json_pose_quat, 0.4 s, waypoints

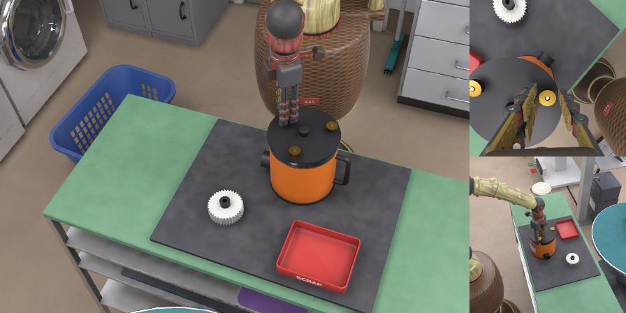R 490 -63 1082, 0 0 -100, -92 -39 0, 35. Base. Camera 1472 -16 2124, -62 -12 -78, -10 99 -7
{"arm": {"position": [0.490, -0.063, 1.082], "rotation": [0.001, 0.833, -0.553, 0.002], "gripper": 0.035}, "base": [0.000, 0.000, 0.000]}

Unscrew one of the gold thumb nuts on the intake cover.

{"arm": {"position": [0.490, -0.062, 1.082], "rotation": [0.000, 0.503, -0.864, -0.001]}}
